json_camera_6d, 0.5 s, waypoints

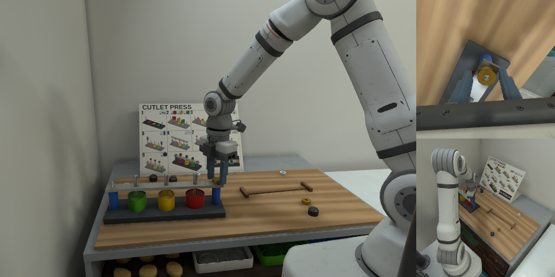R 26 117 846, -3 96 28, 67 23 -70, 41. Base. Camera 469, 3 -96 -29
{"arm": {"position": [0.026, 0.117, 0.846], "rotation": [0.739, -0.173, 0.651, 0.673, 0.227, -0.704], "gripper": 0.041}, "base": [0.000, 0.000, 0.000]}

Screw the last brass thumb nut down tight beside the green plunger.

{"arm": {"position": [0.042, 0.089, 0.839], "rotation": [0.658, -0.198, 0.727, 0.753, 0.205, -0.625], "gripper": 0.041}, "base": [0.000, 0.000, 0.000]}
